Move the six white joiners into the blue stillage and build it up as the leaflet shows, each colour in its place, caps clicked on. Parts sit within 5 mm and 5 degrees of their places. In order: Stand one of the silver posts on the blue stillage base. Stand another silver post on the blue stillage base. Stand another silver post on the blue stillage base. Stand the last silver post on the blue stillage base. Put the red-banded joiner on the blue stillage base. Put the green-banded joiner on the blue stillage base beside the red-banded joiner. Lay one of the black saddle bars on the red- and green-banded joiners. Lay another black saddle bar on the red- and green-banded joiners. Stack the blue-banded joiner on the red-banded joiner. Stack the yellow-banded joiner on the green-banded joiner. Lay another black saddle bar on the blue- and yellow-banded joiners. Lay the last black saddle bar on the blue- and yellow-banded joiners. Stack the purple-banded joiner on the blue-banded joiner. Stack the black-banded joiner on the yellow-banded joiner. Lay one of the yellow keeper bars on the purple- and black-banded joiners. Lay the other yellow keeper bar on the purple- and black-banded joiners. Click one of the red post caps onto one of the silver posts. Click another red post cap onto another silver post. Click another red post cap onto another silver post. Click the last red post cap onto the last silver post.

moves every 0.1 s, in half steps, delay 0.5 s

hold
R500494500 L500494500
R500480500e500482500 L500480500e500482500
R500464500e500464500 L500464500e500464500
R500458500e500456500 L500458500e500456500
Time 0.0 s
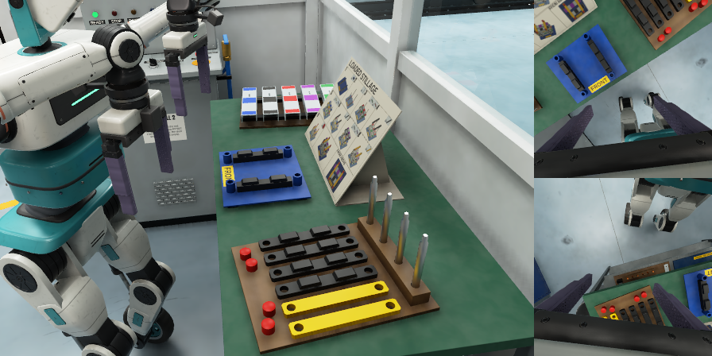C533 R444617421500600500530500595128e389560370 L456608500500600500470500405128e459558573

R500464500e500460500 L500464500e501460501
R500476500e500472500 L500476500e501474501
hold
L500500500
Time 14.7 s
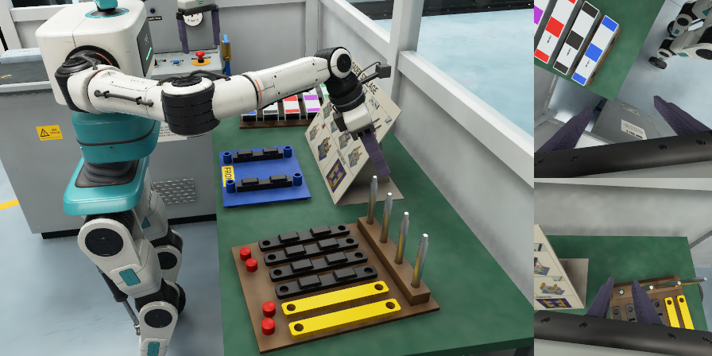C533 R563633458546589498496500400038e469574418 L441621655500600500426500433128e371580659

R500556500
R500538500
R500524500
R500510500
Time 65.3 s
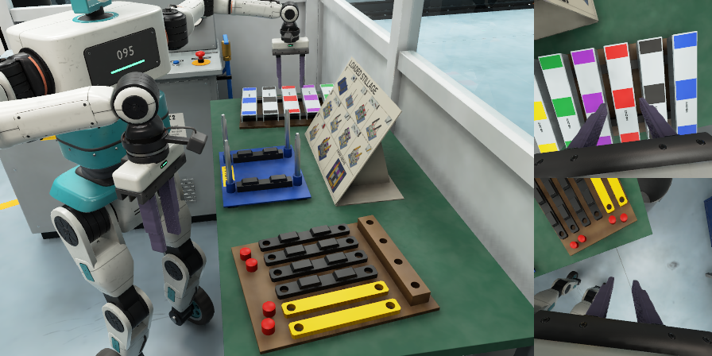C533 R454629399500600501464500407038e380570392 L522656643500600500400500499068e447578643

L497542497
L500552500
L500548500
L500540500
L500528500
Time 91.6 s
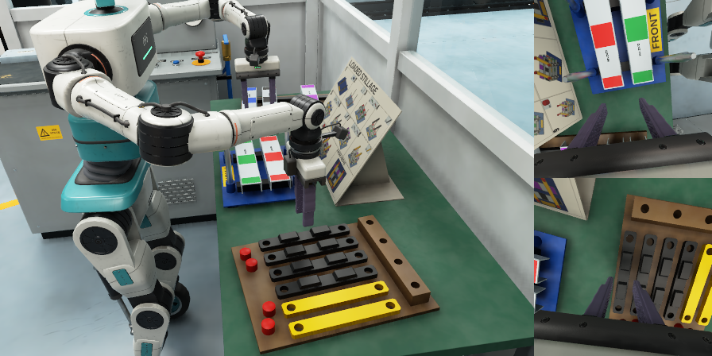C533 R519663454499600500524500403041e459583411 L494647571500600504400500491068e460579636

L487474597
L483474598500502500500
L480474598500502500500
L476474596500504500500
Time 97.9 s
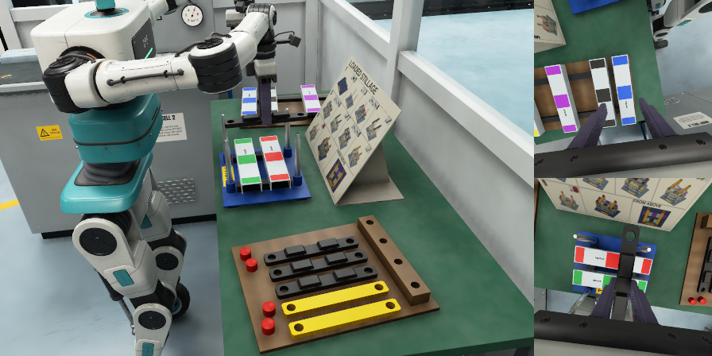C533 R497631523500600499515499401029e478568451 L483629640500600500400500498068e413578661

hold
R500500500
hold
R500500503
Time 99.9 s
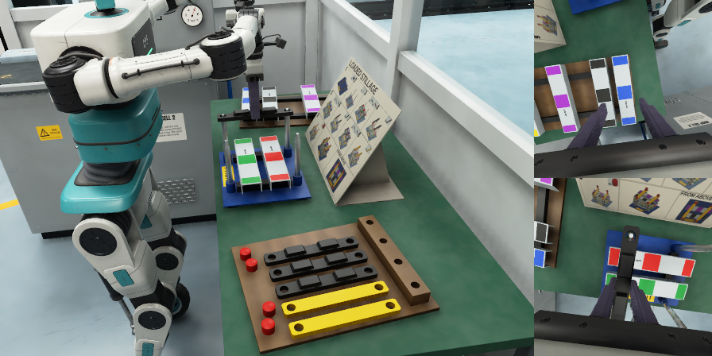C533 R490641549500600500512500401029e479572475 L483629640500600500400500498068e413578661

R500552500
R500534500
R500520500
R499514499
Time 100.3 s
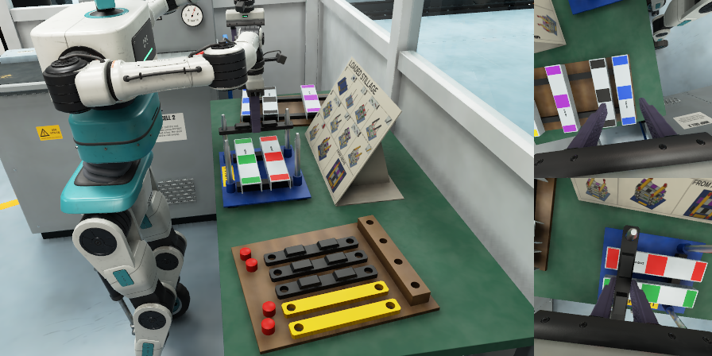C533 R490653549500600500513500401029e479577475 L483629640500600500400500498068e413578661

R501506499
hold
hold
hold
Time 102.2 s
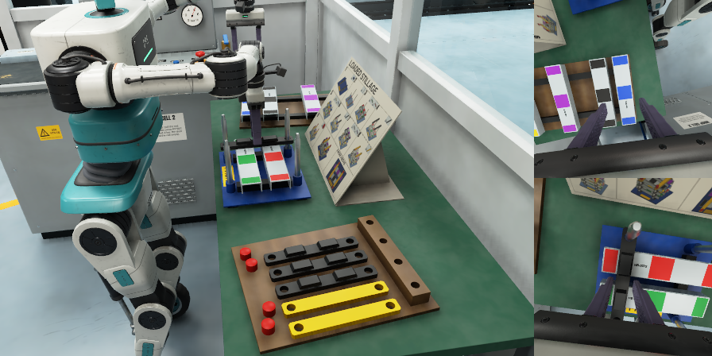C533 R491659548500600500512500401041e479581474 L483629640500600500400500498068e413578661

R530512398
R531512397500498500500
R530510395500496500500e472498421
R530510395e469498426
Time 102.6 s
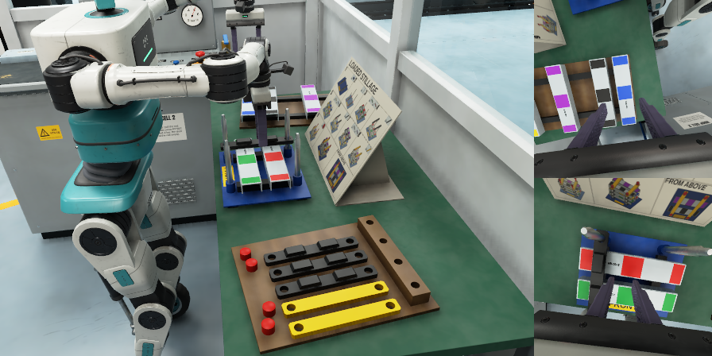C533 R495654531501600500514500401037e480578458 L483629640500600500400500498068e413578661

R530508398499498501500e467498433
R530510398499496501500
R531510397
R531510397499498499500
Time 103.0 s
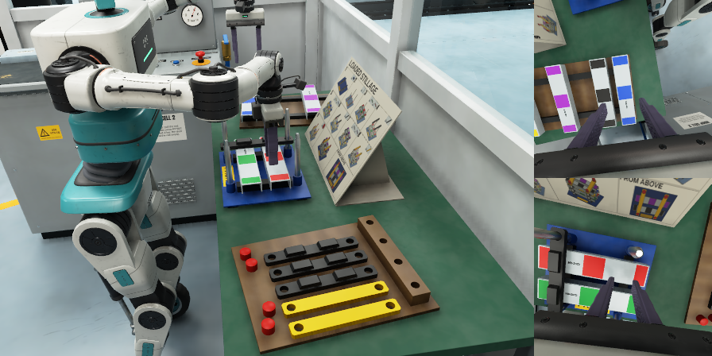C533 R502657509500600500516500401037e476579439 L483629640500600500400500498068e413578661

R531510397499496499500
R531510397
R530510398499498501500
R528508405500498500500
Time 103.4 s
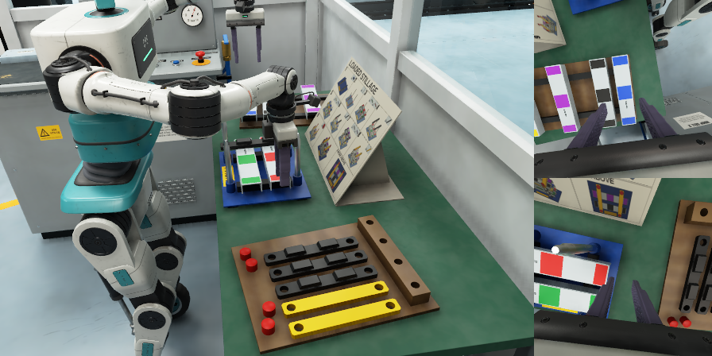C533 R509659486500600501519501402037e469579423 L483629640500600500400500498068e413578661

R525508416500498500500
R519506435499498499500
R514504453
R509502471
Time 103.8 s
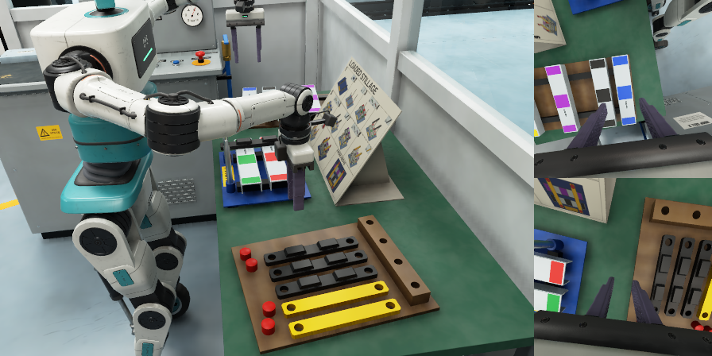C533 R516661463500600500522500402037e461581413 L483629640500600500400500498068e413578661

R505502488
hold
hold
hold
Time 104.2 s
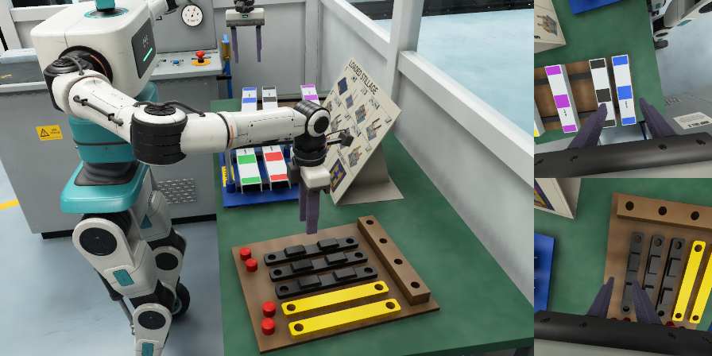C533 R521663445500600501523501403037e457582408 L483629640500600500400500498068e413578661

R499512501
R500526500e508502506
R500542500
R501548501500498500500
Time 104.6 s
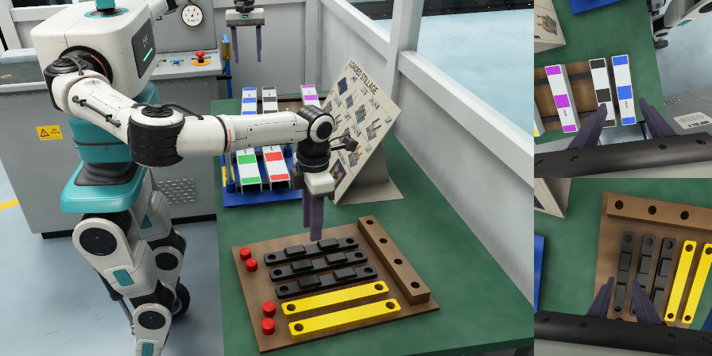C533 R522663441500600500523500403037e456582408 L483629640500600500400500498068e413578661

R500548500
R500538500
R500528500
R500518500
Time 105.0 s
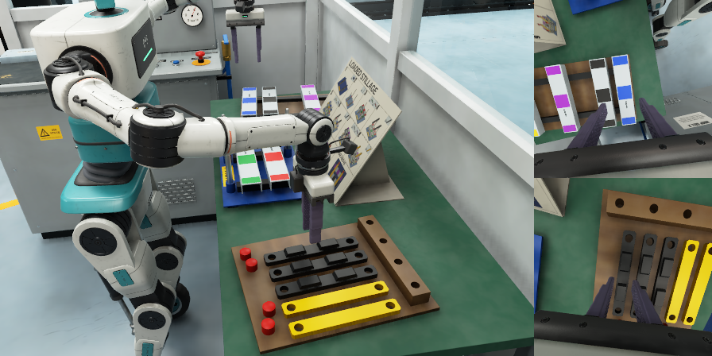C533 R522666441500600500523500403037e457582408 L483629640500600500400500498068e413578661

R500508500
hold
hold
R500500500500502500463
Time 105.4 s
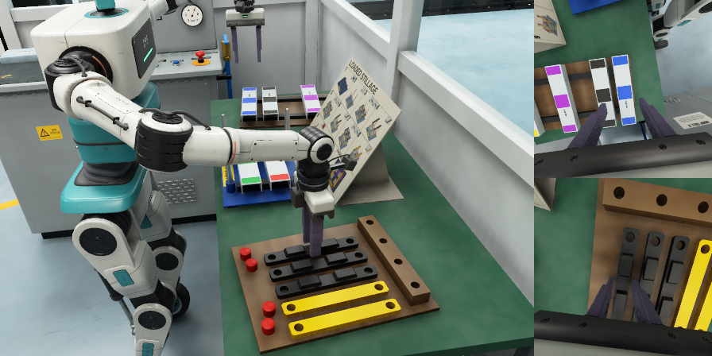C533 R522676442500600500524500403037e458586410 L483629640500600500400500498068e413578661

hold
R500500500500500500500
hold
hold
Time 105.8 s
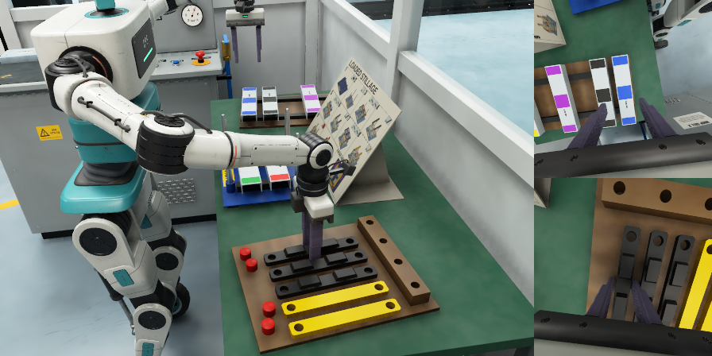C533 R522678442500600500524500403037e458587410 L483629640500600500400500498068e413578661

hold
R500496500
R500486500
R501472499
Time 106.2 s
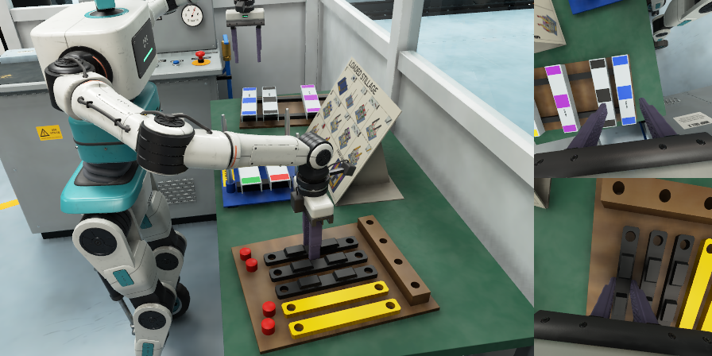C533 R522678442500600500524500403029e458587410 L483629640500600500400500498068e413578661

R500454500
R499444501
R501460501
hold
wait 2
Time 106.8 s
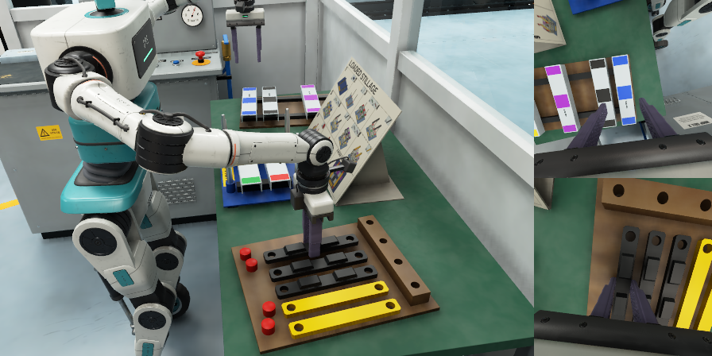C533 R522675441500600500524500403029e458586410 L483629640500600500400500498068e413578661

R492492512
R486482529
R478472544500502500500
R471466558500504500500
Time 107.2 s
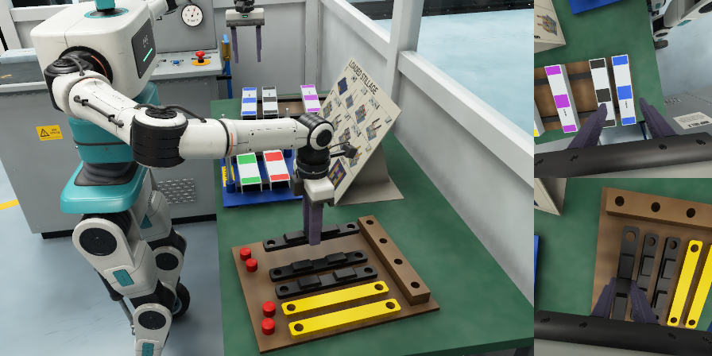C533 R522667442500600500524500403029e457583409 L483629640500600500400500498068e413578661

R466460568500504500500
R463456573501504501500
R462454577501504501500
R461454580501504501500e519474521
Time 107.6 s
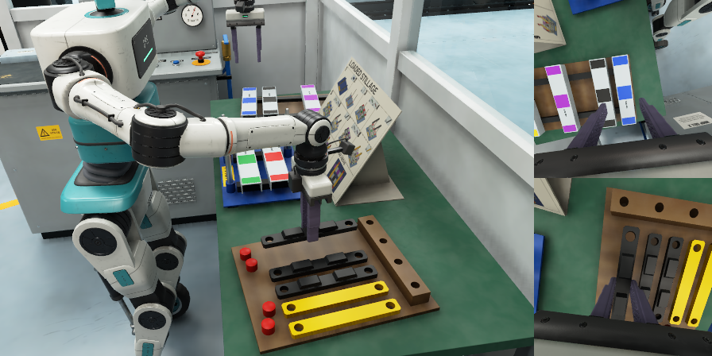C533 R521666445500600500524500403029e457582408 L483629640500600500400500498068e413578661

R462454577501504501500
R462454577501504501500
R462456577500504500500
R462454577500504500500
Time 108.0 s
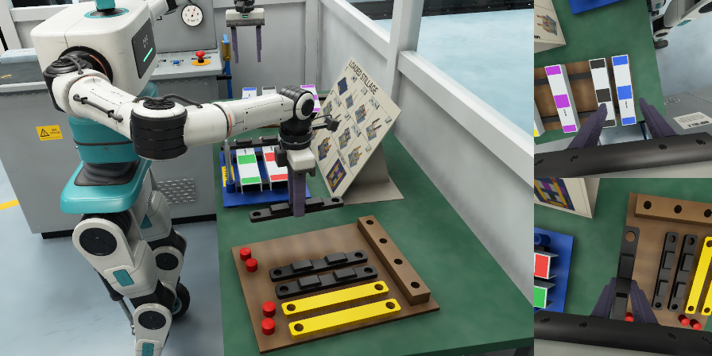C533 R514657458501600500521500402029e458579409 L483629640500600500400500498068e413578661

R462454577500504503500
R463456576501504501500
R466460568500504500500
R471466558
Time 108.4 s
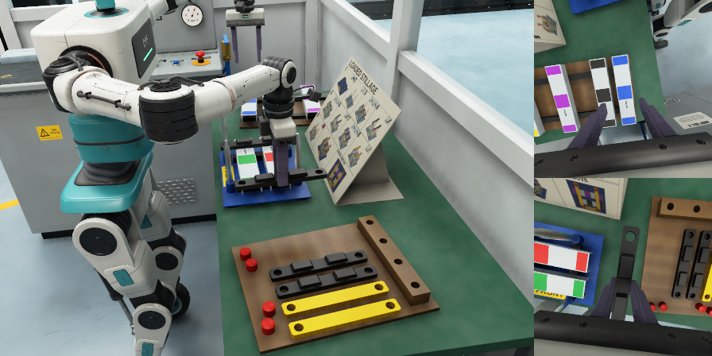C533 R505647475500600500518500402029e462574414 L483629640500600500400500498068e413578661

R479474543501502501500
R486484529e507484520
R494492514
R498496504
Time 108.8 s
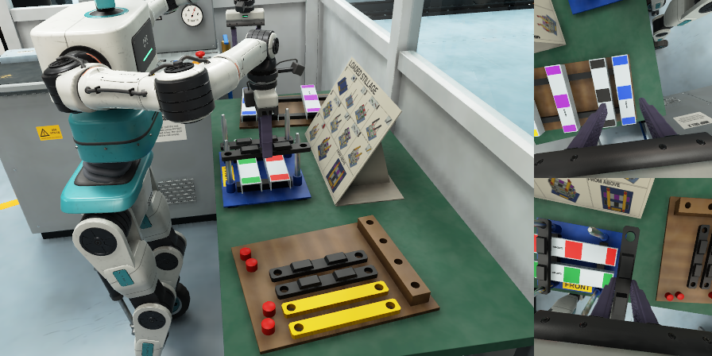C533 R497638492500600500514500401029e468569423 L483629640500600500400500498068e413578661

hold
hold
R507502510
R513504521
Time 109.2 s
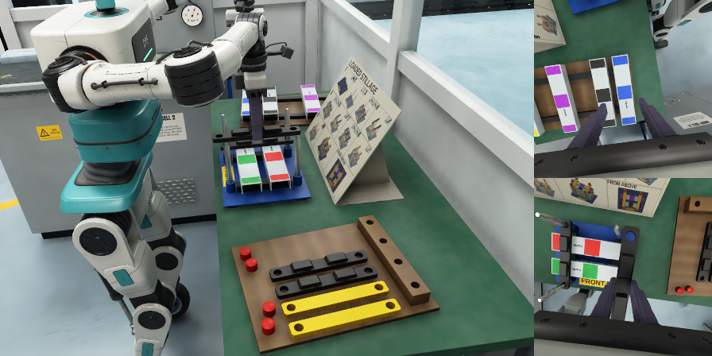C533 R492632502500600500513500401029e471565430 L483629640500600500400500498068e413578661

R516506526499500499500
R514508528
R509510519
R505512509
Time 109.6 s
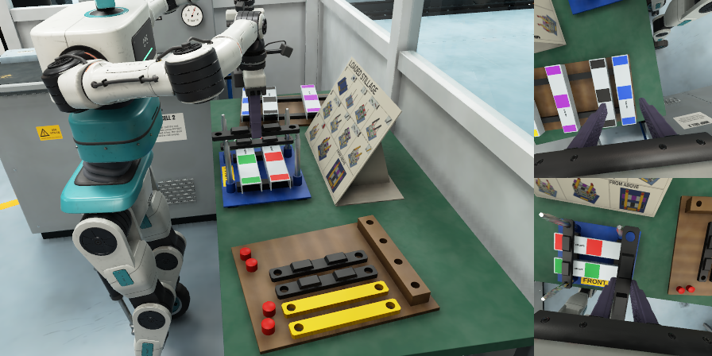C533 R492631503500600500513500401029e471565430 L483629640500600500400500498068e413578661

R503512503
R501514501
R500516500
R500516500
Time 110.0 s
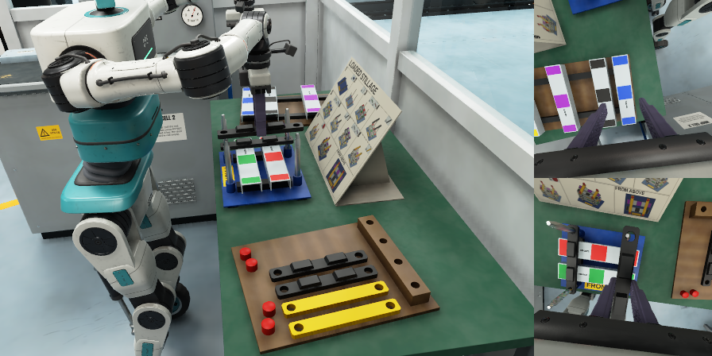C533 R495633508500600500513500401029e473565436 L483629640500600500400500498068e413578661

R500520500
R500524500
R500530500
R500536500
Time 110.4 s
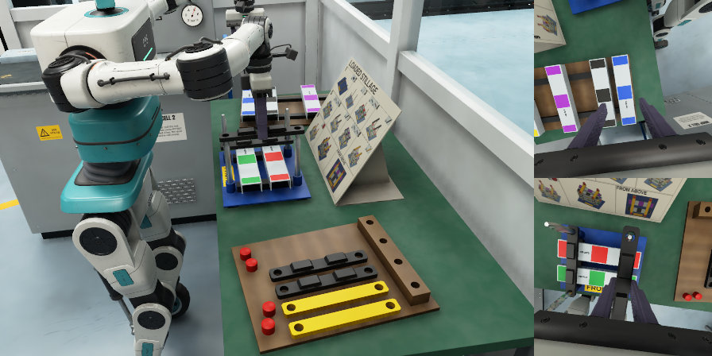C533 R495636509500600500513500401029e474567437 L483629640500600500400500498068e413578661

R500550500
R500562500
R500568500
R500564500
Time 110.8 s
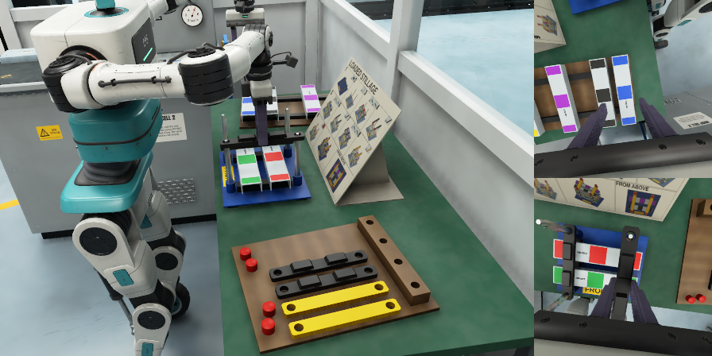C533 R495641509500600500513500401029e474569437 L483629640500600500400500498068e413578661

R500550500
R499534501
R499522501
R500514500
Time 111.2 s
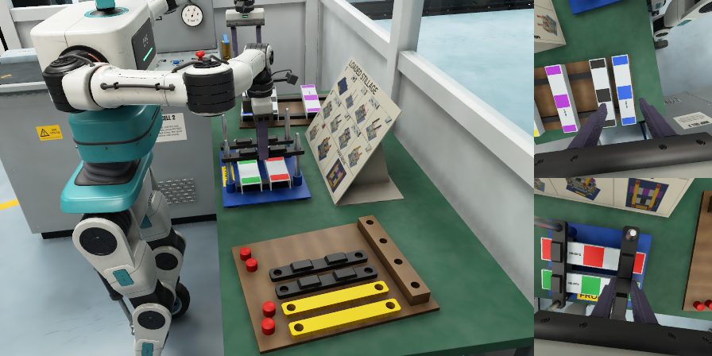C533 R495653509500600500513500401029e475574437 L483629640500600500400500498068e413578661

hold
R500500500
hold
hold
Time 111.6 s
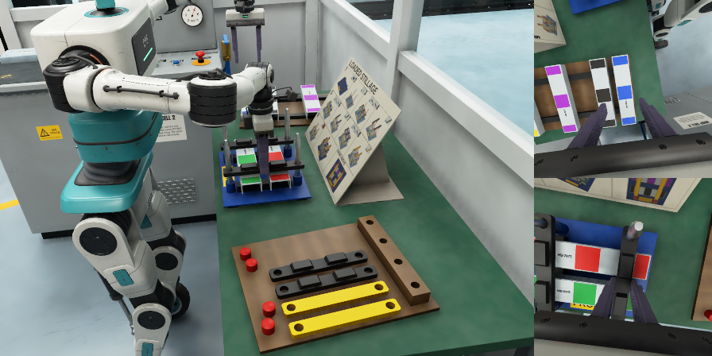C533 R495663509500600500513500401029e476580438 L483629640500600500400500498068e413578661

R500500500500500500512
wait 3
R500492500 L499508501
R500474500 L500520503
R502456493 L498536504
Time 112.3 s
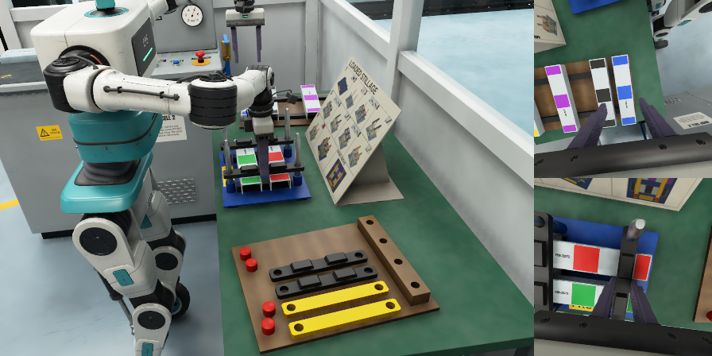C533 R495664509500600500513500401029e476581438 L483629640500600500400500498068e413578661

R505442482500498500500 L498550507
R516440461500496500500e486466469 L497560508
R526448436499492501500e477466453 L497568508
R531456421499490501500 L497570508
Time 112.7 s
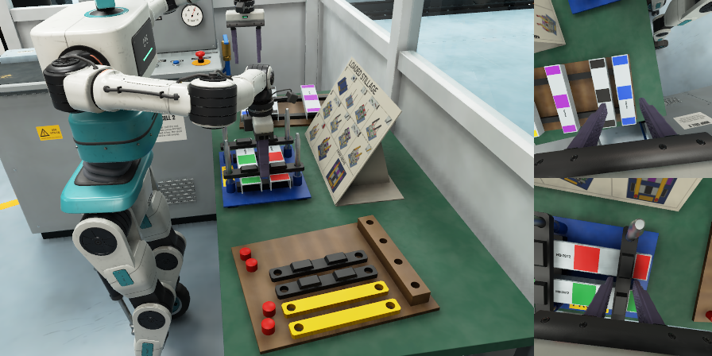C533 R495663509500600500513500401041e476581438 L483631640500600500400500498068e413578661

R532458415500490500500 L497562508
R533458417500490500500 L497548505
R533460417500490500500 L498534504
R533460417499490501500 L500520503
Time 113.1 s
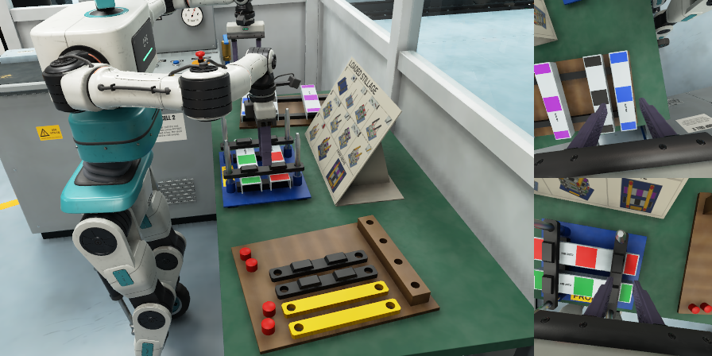C533 R498651503500600500515500401041e474575434 L483642641500600500400500498068e411579662

R532460415499492501500 L499508501
R530460422500492500500 L500502500
R527466431500492500500
R521474446497494500500
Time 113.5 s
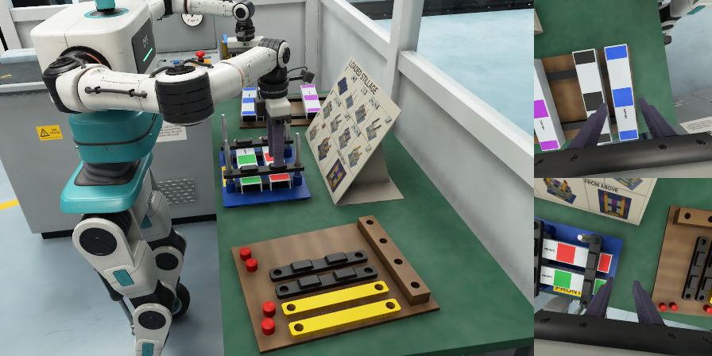C533 R505642485500600500523500403041e467571422 L482654643500600500400500498068e410581662

R515482463497496500500
R510488478
R505496490500498500500
hold
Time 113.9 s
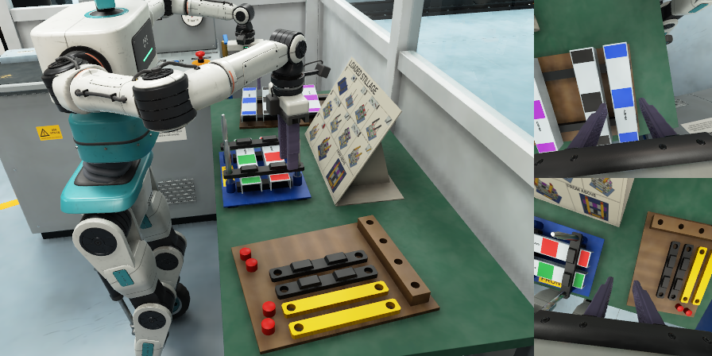C533 R512633467500600501529501404041e460569413 L482656643500600500400500498068e410581662

hold
hold
L500512497500502500500
L500528494
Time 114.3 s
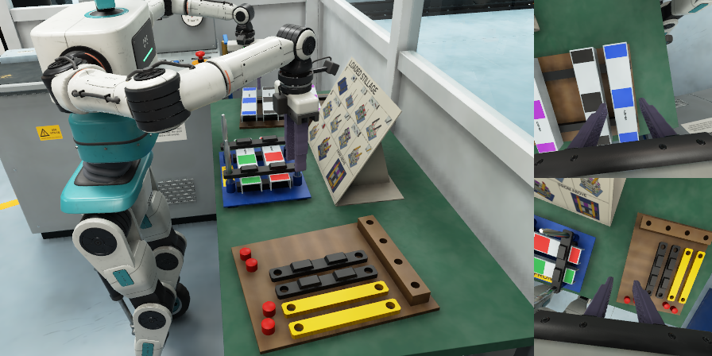C533 R515629460500600500532500405041e458568411 L482656643500600500400500498068e410581662

L500544497
L500552500
L500550500
L500540500
L500528500
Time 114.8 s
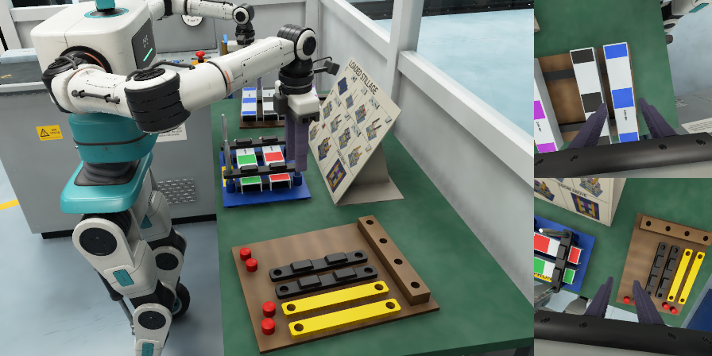C533 R515629460500600500532500405041e458568411 L482657643500600500400500499068e410581662

L500516500
L500508500
hold
hold
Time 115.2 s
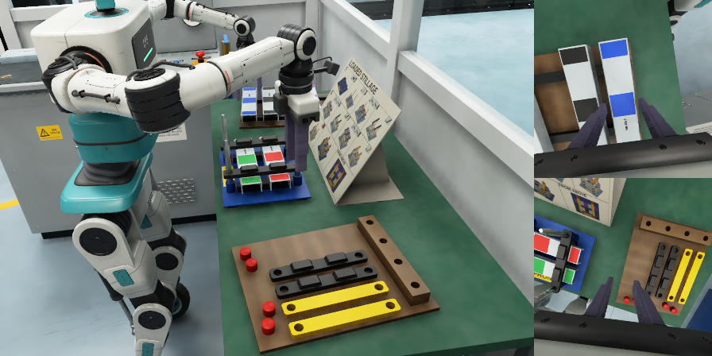C533 R515630460500600500532500405041e458568411 L482668642500600500400500499068e412582661

L500500500500500500460
L500500500500500500460
L500500500500500500460
hold
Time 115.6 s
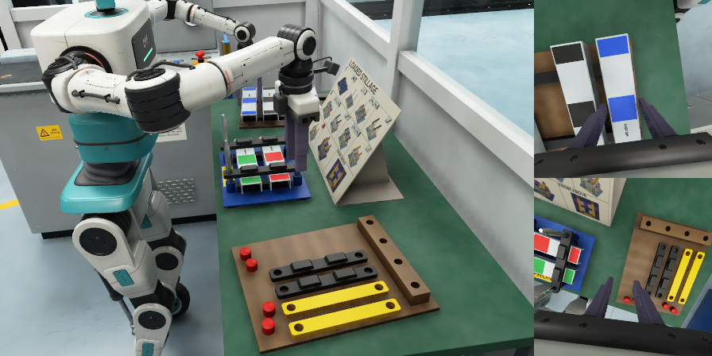C533 R515630460500600500532500405041e458568411 L482672643500600500400500499068e413583661

hold
L500498500500500500490
L500498500500500500490
L500490500500500500490
L500480500
L500466500
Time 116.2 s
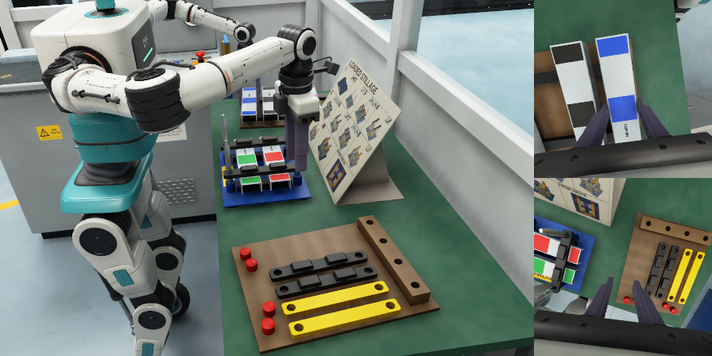C533 R515630460500600500532500405041e458568411 L482672643500600500400500499056e413583661

L500458500
L500454500
L500456500
L500472500
hold
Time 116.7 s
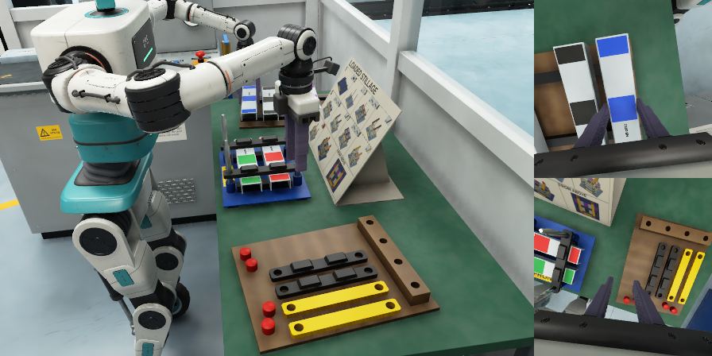C533 R515630460500600500532500405041e458568411 L482669643500600500400500499056e412583661

hold
L504492483500494500500
L508480464500488500500
L510468445500482500500
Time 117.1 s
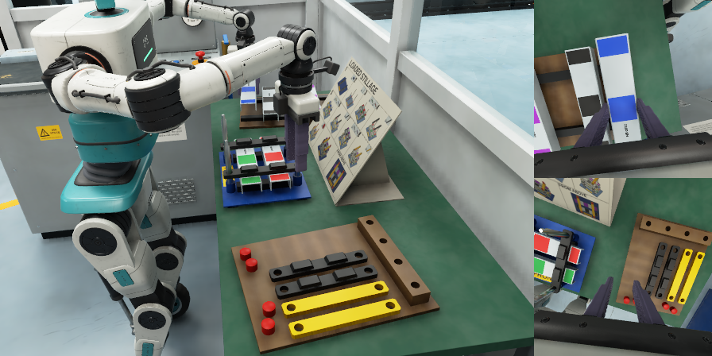C533 R515630460500600500532500405041e458568411 L482660643500600500400500499056e410582662

L509460433500476500500
L509454420500472500500
L506448411500468500500
L502446407500466500500
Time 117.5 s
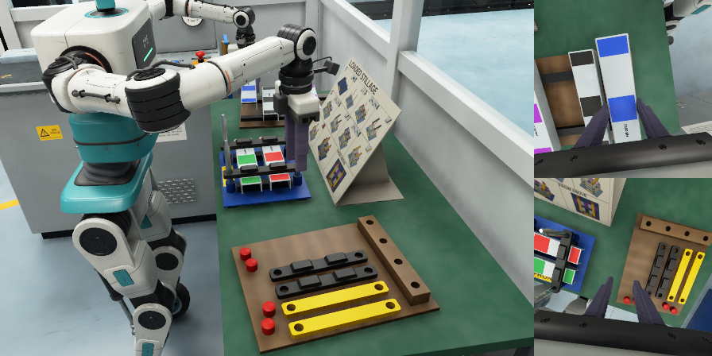C533 R515629460500600500532500405041e458568411 L482659640500600500400500496056e411582662

L498446408499466501500
Re500500500 L494446409499466501500e555486480
L492446410499468499500e554480479
L492452422500470500500
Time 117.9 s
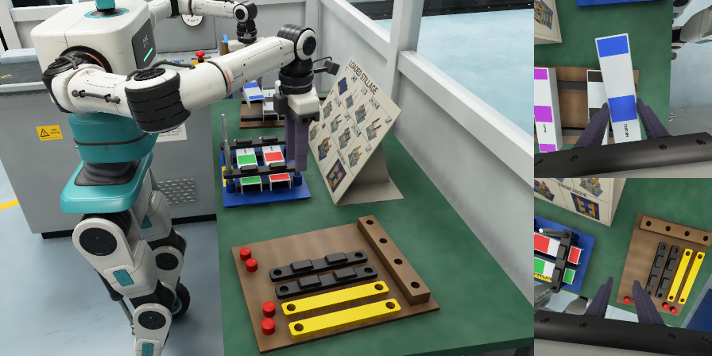C533 R515630460500600500532500405041e458568411 L485650625500600501403500477056e417581660

L490460434499474501500
L491468451499480501500
L493478466499486501500
L495488483
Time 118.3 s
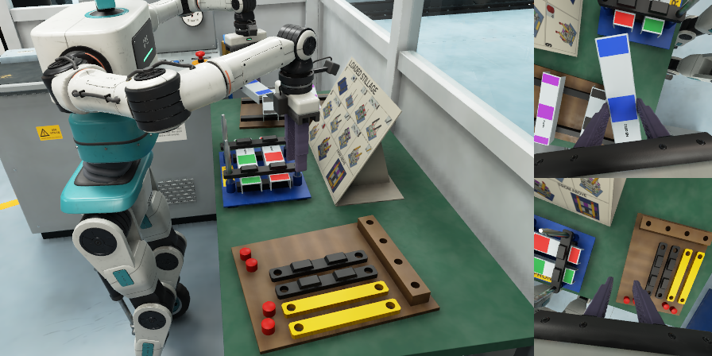C533 R515630460500600500532500405041e458568411 L484638605500600501412500452056e429580657

hold
L500498500499500499500
hold
hold
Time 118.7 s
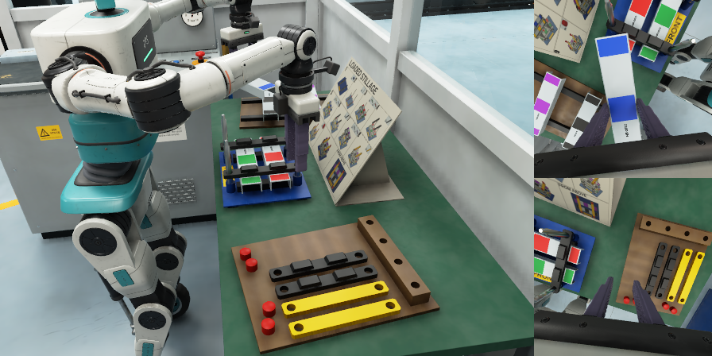C533 R515630460500600500532500405041e458568411 L482630592500600501422500438056e439577652

B500500499
B500500493
B500500481
R499500499 B500500467
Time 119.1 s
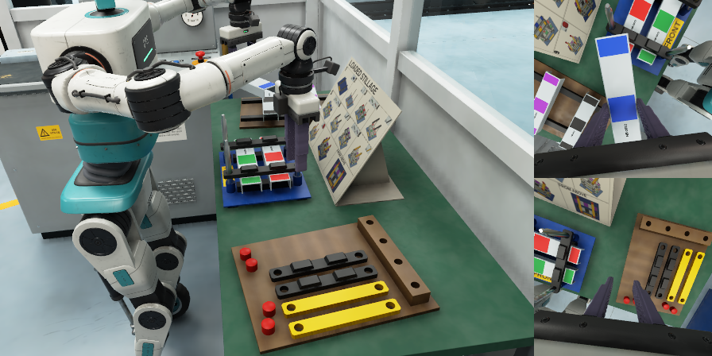C533 R515630460500600500532500405041e458568411 L482629590500600500423500436056e441576651

R499500496 L500498497 B500500454
B500500443
L501498499 B500500435
R499500499 L501498499 B500500429
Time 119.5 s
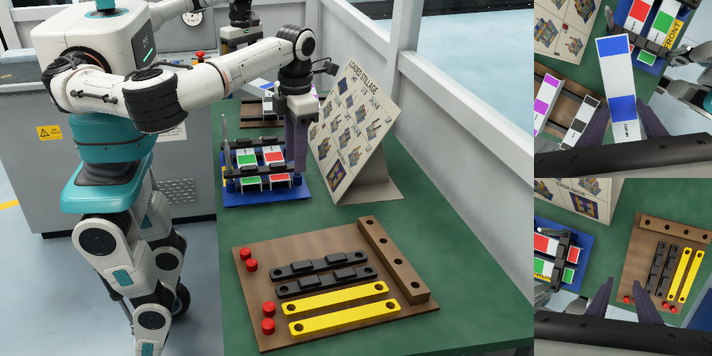C533 R514629458500600500531500405041e457568411 L483629589500600500422500438056e441576651

B500500427
R499500499500502500500 B500500427
B500500429
B500500434
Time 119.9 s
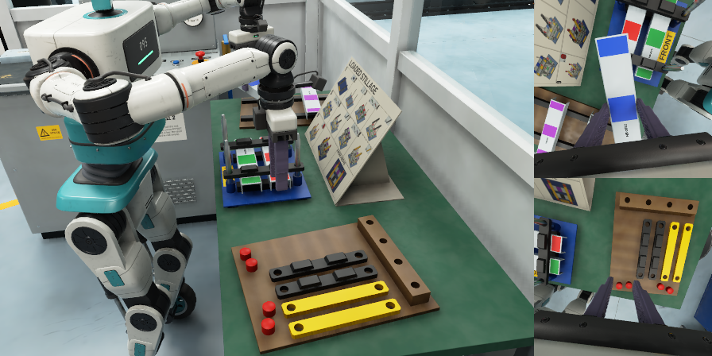C533 R503630440500600500516500401041e442568403 L491629574500600500413500450056e458576643

B500500442
R501498501 B500500452
B500500464
R501500501 B500500477
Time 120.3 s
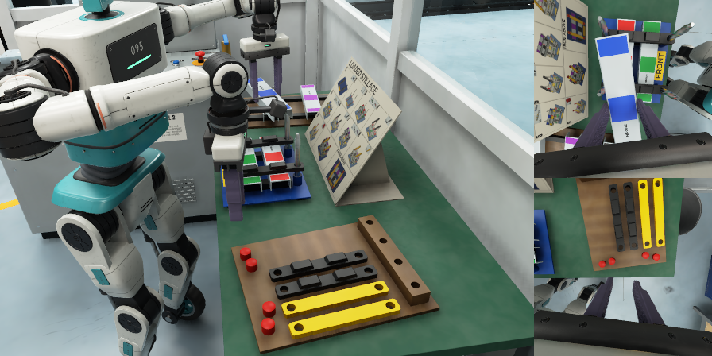C533 R481630417500600500493500400041e414568394 L500629550500600500405500470056e482576625

R501500501 L500500503
R503500503500498500500
hold
hold
